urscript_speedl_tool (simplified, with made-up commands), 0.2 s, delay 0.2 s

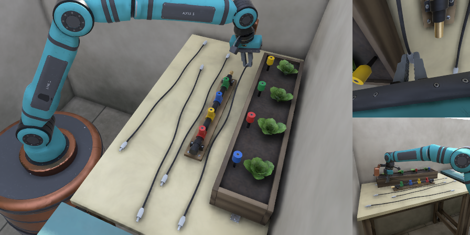R 287 680 920, 27 96 5, -89 23 39, 12. Camera 762, 0 74 68, 100 0 0

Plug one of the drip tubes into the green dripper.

speedl(in_tool([0.146, -0.056, -0.068, 0.14, 0.81, -0.58]), a=5)
rq_move(254)
